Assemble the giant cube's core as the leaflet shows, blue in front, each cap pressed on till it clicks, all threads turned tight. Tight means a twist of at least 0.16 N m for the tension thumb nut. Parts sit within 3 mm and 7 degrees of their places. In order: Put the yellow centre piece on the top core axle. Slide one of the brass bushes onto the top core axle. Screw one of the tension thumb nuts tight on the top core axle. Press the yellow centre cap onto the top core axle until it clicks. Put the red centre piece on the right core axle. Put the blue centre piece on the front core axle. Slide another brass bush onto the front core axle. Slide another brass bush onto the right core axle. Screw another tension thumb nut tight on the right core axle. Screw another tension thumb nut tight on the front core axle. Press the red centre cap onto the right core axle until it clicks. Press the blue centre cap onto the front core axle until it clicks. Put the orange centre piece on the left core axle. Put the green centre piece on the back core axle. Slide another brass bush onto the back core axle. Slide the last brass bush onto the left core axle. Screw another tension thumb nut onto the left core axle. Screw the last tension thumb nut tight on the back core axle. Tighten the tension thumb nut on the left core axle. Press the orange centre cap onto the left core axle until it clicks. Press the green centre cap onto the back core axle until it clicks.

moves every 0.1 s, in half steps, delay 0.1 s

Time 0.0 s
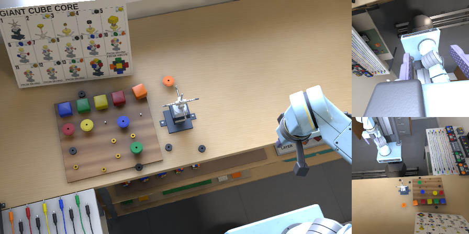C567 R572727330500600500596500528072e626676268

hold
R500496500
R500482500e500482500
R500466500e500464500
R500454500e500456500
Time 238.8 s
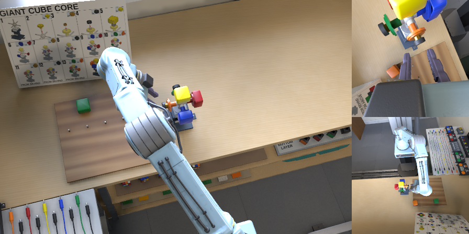C567 R496793392561578489502485401032e494715331

R500508488487474505500
R501504494493486503500
hold
hold
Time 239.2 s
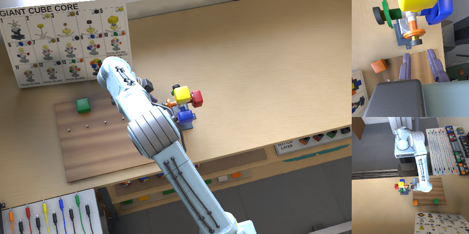C567 R496795389560580494524475406032e496710330

hold
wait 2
R508504500
R514508501
R520512502498500502500
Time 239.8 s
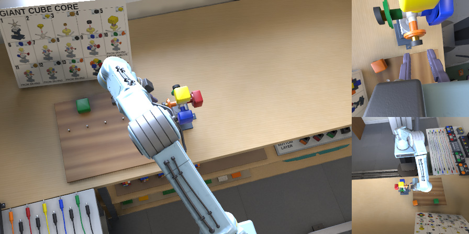C567 R497796389560580494524475406032e496710330

R522514502
R520510502500500500500
R515506499500500500479
R509502498500500500500
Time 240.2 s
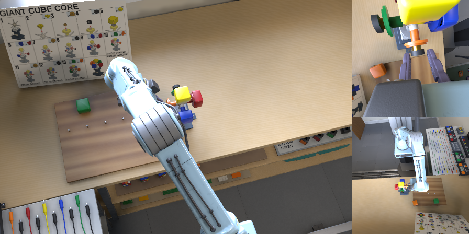C567 R501798389559580493525474407032e498710332

R503500496504500501500
R500498500518500504500
R500496500531500508500
R500496502537500509500
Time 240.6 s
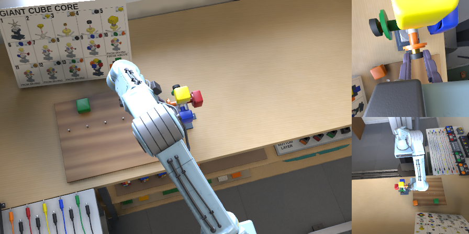C567 R502798389558581497525479405024e498708330

R500496502535500509500
R500496500523500507500
hold
R500496498504500501500
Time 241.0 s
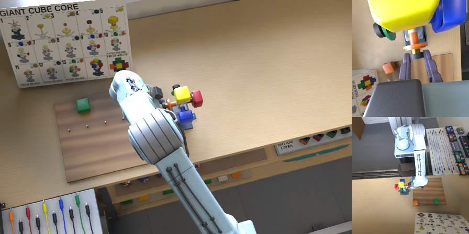C567 R502798389553583516526502403025e497701324

hold
hold
R500496500518500504500
R500494500533500507500
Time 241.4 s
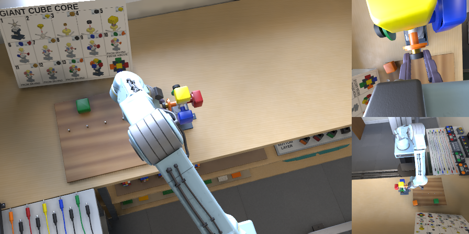C567 R502798389553583517526503403025e497701324

R500492500539500510500
R500492498537500509500
R500494498523500507500
hold
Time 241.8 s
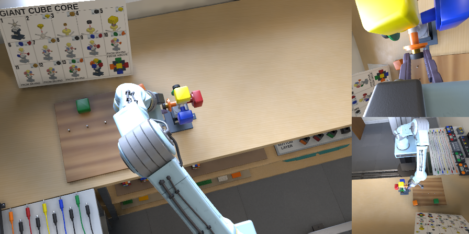C567 R502797390547579538525530408025e491698315

hold
R500496500500502500510
R500496502498502500504
R500500502483500495500
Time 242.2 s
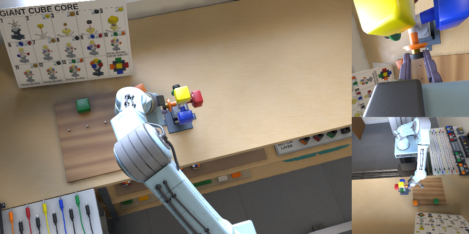C567 R502797390547579540524533409025e490697314

R500506500467500491500
R502508500459500490500
R500508498455500489500
R500508498456500487500
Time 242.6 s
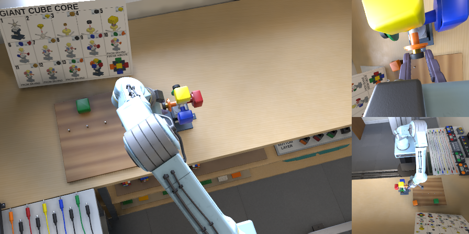C567 R502797390551582524525512404028e495699321

R500506498457500489483
R501502496473500493500
R503500496494500499500
R502498500516500503500
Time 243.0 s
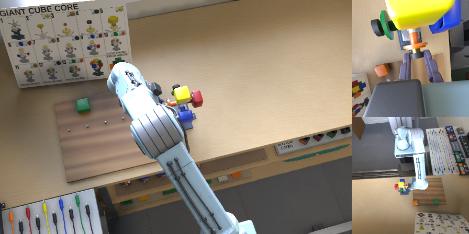C567 R502798389557582501525483405025e497706329

R502498502529500506500e501470476
R502496502537500509500
R502494502537500509500
R502494500523500507500
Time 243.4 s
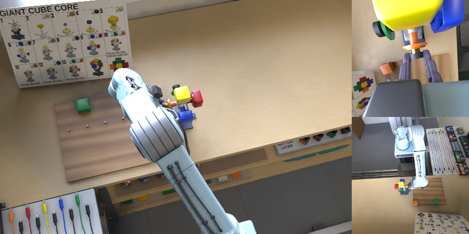C567 R502798389554583514526500403025e497702325

hold
hold
R502496500518500504500
R502494500533500507500
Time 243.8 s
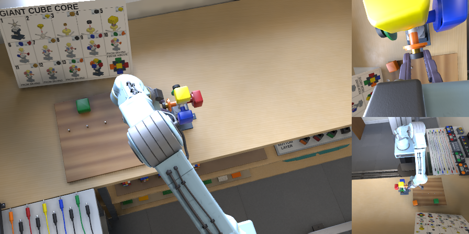C567 R502798389552583522526509404025e496700322

R502492500539500510500
R502494498535500509500
R500494498523500507500
hold
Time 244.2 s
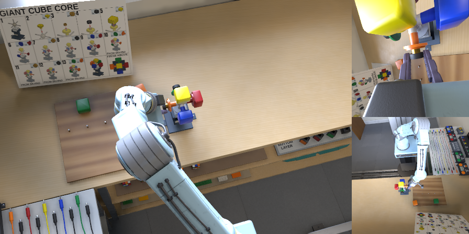C567 R502797390547578542524534409025e490698314

hold
hold
R502498500500500500510
R502498500500500500508
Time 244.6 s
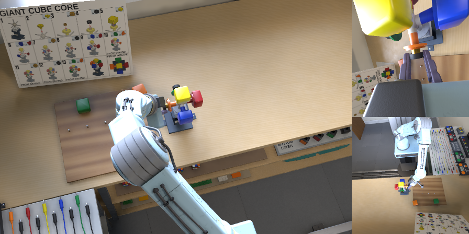C567 R502797390546577545524538411024e489698312

hold
hold
R494498499
R488494498
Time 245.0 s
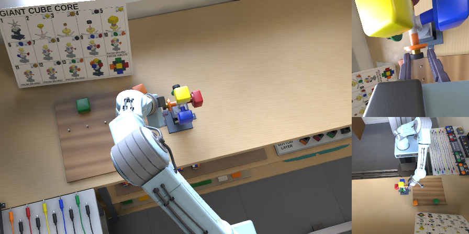C567 R502796390546577545524538411032e489697312

R481490494
R475486491
R469494500493498505517
R463512521483490513500
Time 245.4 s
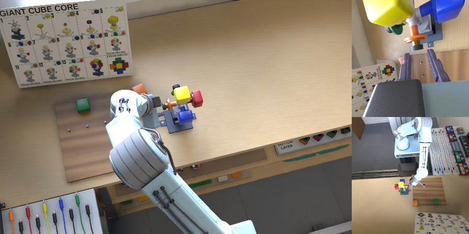C567 R497794388546577544524537410032e488696311

R466534548474486519500
R462552570467482524500e560542596
R462560580466480526500
R462562578468480526500
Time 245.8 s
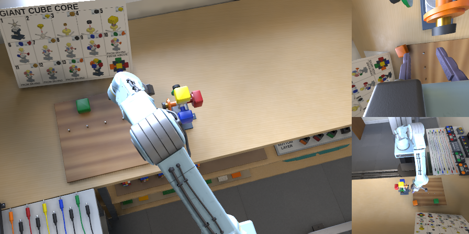C567 R489802399529591531530522407049e497700324

R465556571471482523500
R469552565473484521500
R475548554476486520500
R478544547478486518500
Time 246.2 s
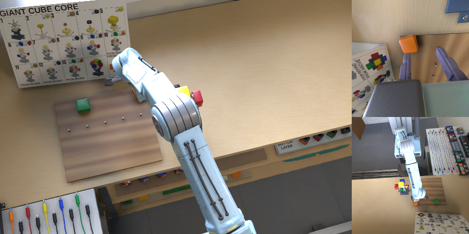C567 R481813414511598513538508408049e509719343

R480536537483488515500
R485530525485492511500
R493520515490494508500
hold
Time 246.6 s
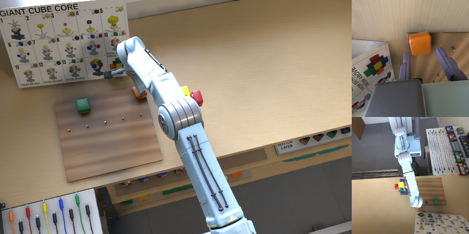C567 R478820421501600501545500411049e513739352

hold
hold
hold
hold
R502510498500502500500
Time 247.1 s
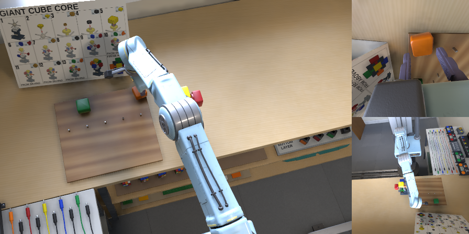C567 R478821421500600500546500411049e513742353

R503522496
R502530498
R502532498
R502528498
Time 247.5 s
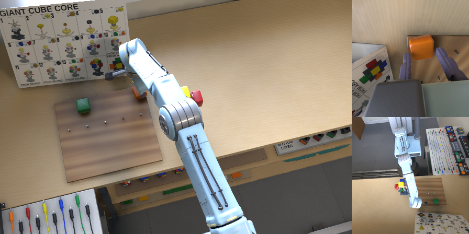C567 R478824421500600500545500411049e513744353

R500518498500500500481
R500510498
R500504498
hold
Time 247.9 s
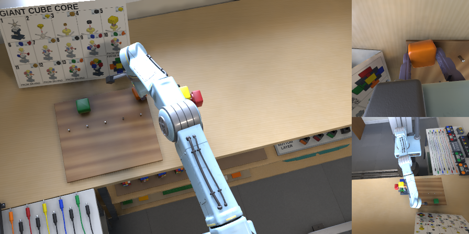C567 R479829420500600500545500411045e513747353

hold
hold
R500500500
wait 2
R500486500
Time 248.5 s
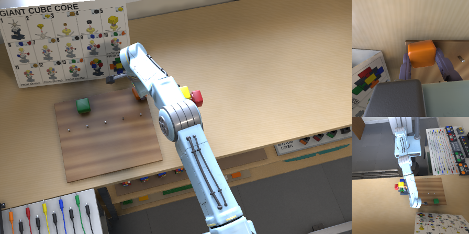C567 R479829420500600500545500411044e513746353

R500472498498500498500
R505468487495492487500
R509474473489482475500
R513474456483474462500
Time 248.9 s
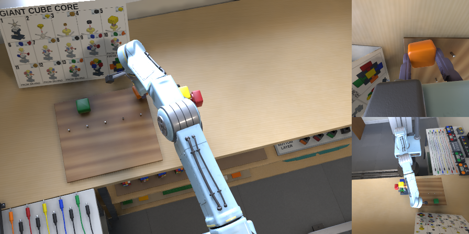C567 R480824418506600497548495413044e512744352

R520470443479468451500
R520466439476464446500
R520466441475462444500
R517470446473462444500
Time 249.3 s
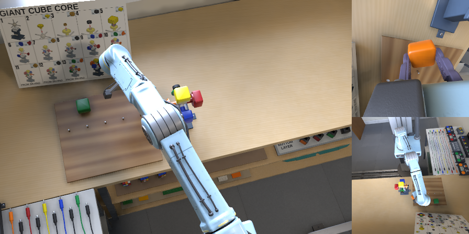C567 R484817407541590489561463429044e502742347

R514470452473464442500
R512470462475464444500
R509470467475462444500
R512472472475462442500
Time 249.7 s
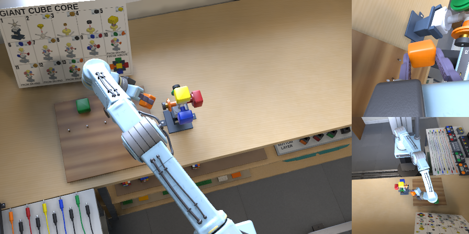C567 R487811397577564491554428457044e490747339

R515472475475462444500
R523470476475462444500
R525470478476464444500
R524476482478466449500
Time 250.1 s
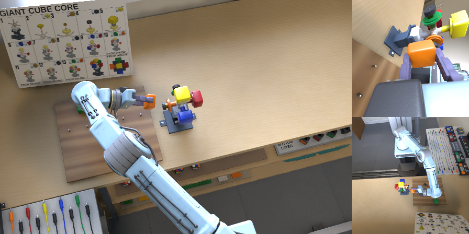C567 R491805392596527508528405484044e479749330

R521482486480472457500e476488469
R516488491485480471500e485490481
R509494494491488482500
R503498496498494491500
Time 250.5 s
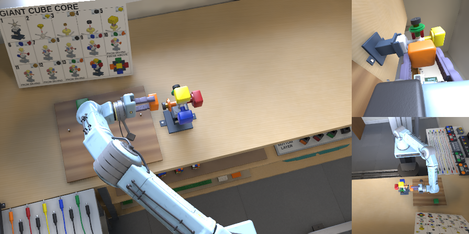C567 R495802389597502524502400499044e473747323

hold
hold
R500500500
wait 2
R507502487
R515504476
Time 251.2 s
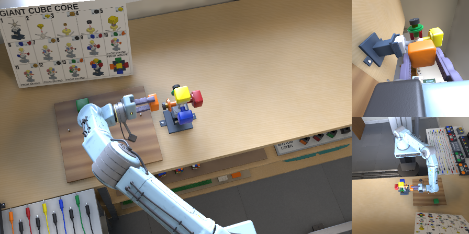C567 R495802389597500525500400500044e472747322

R528504481
R538504493
R535500501
R524498503
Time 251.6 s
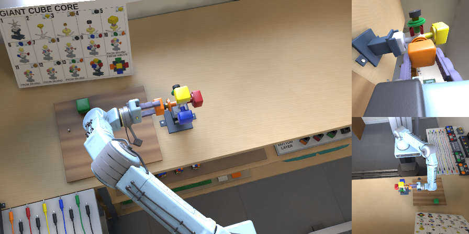C567 R501802386597500526500400500044e473743321

R518500504
R519502506
R522500504
R527500506
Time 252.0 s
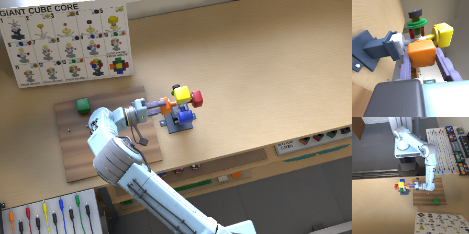C567 R504802386596500526500400500044e474741322

R527500506
hold
hold
R508500502
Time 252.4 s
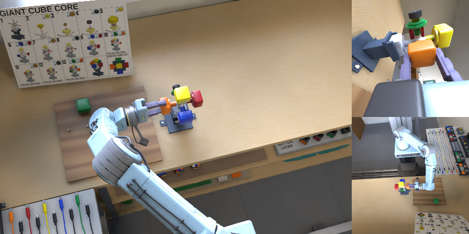C567 R504802386596499527499400500044e474741322

R494500499
R492500498
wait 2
R500500500
R502500500500502500510
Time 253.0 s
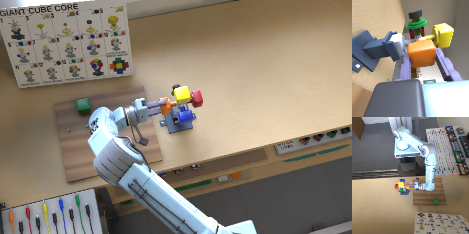C567 R504802386597500526500400500044e474741322

R502500500500502500505
hold
hold
R498500500
R492502498
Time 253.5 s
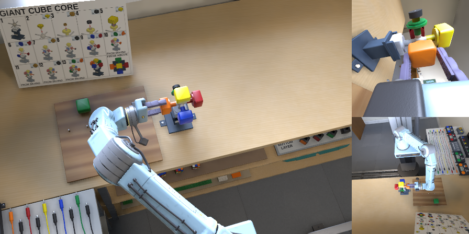C567 R504802386597500525500400500049e474741323

R485506495
R473506493
R467502493498498498500
R466500495491490492500
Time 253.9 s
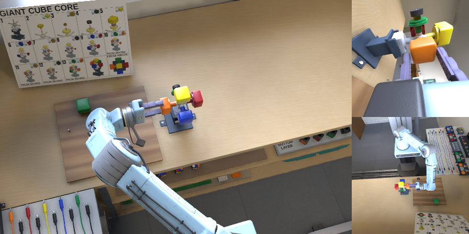C567 R501803386597500525500400500049e472743321

R466502497485480485500
R459504502476470475500
R449506508470464467500
R444506513467460463500
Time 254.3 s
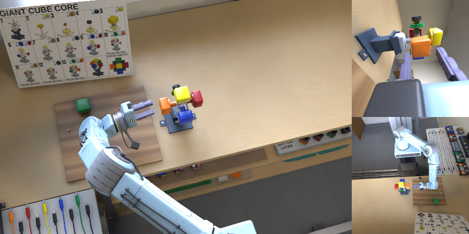C567 R492804385590491542485402512049e466747313

R440506516465458462500
R437508518465456462500
R437510518465456462500e487492473
R439512520464458464500
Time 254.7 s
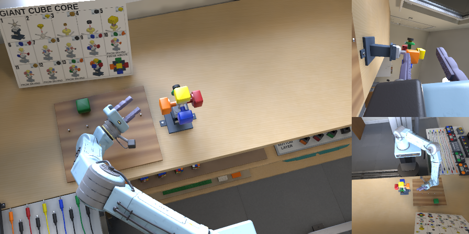C567 R480805388572483568456414525049e463749307

R438514522464458464500
R436516522465456462500
R436518522464456464500
R438518522464456464500
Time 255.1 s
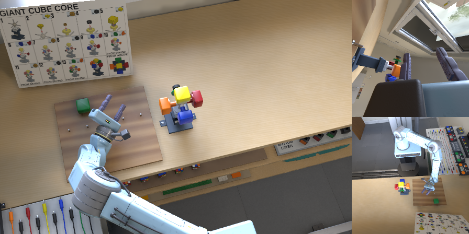C567 R467808393542488590426438526049e461747303

R436520522464456464500
R436522524463456462500
R436522524464458464500
R438522524464458464500
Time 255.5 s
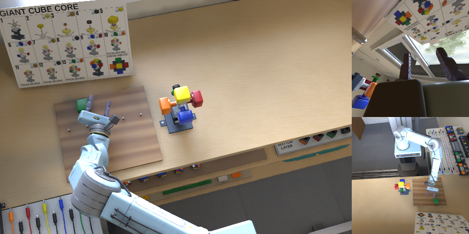C567 R453812397510506599406467511049e461742303

R442522523464458464500
R453520519467462469500
R467516514473468474500
R480512508481478482500
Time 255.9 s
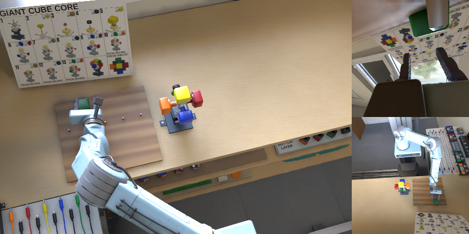C567 R440817402485531594401493487049e466736309

R489506506487488491500
R495502503493494496500
R500500502
hold
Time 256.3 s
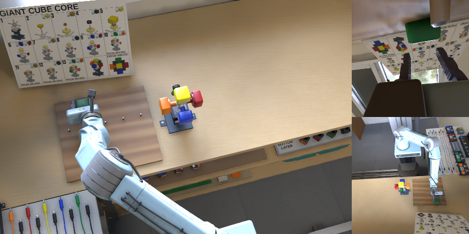C567 R437819403478542588403500476049e468733312

R500500500500500500500
R500500500
hold
R500502500
R498512500
R494522499
R494530499
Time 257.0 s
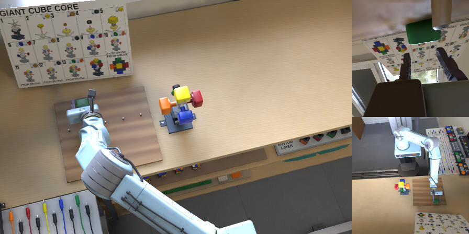C567 R437820403478542588403500476049e468734312

R496530499
R500526500
R498520500500500500481
hold
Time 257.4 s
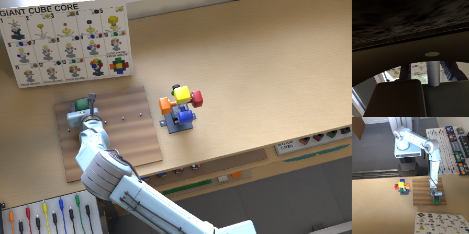C567 R436826403478542588403500476049e467739313

R496504499
hold
hold
hold
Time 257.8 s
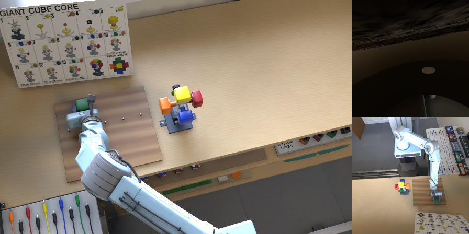C567 R436827403478542588403500476044e467741313

hold
hold
R500486500
R502472500500502502500
R505474497502510513500
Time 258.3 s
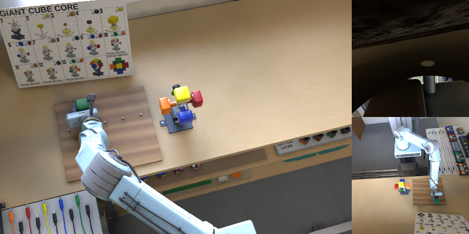C567 R436825403478542588403500476044e467740313

R509486496503518527500
R515488495506528540500
R522486494509536549500
R522488490508538553500
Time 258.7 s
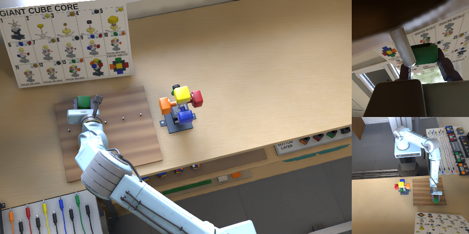C567 R438822402484536592403478491044e468737313

R522490490509538555500
R524490493511538555500
R524492493513538556500
R524490495515540556500
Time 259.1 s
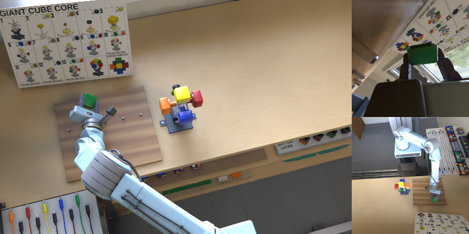C567 R444819400499525597421440515044e468738313

R524490495515540556500
R524490495515538556500
R522490494516538554500
R521490496518538553500
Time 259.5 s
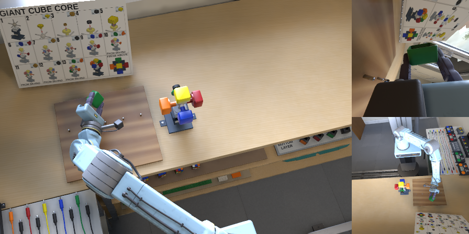C567 R449817399518518597460412524044e468740314

R521490498520538553500
R522486500520540553500
R522484500522540553500
R522484502523540549500
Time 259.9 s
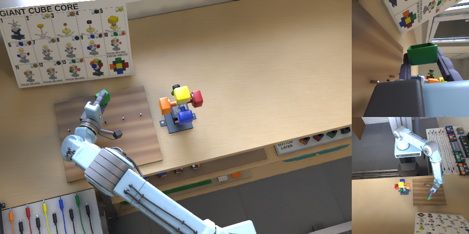C567 R454814398540517590505401516044e469742316

R522486502523540547500
R524484505525542550500
R524482505527542548500e518506524
R524480505527542546500
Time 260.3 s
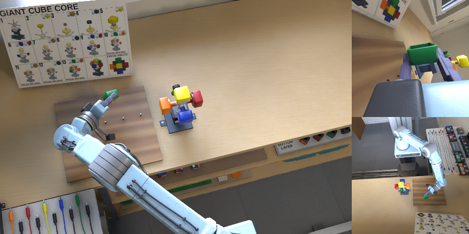C567 R459811399559520578543410491044e471743319

R527480507527544546500
R527478507528544544500
R529476508528544542500
R531476508529546540500
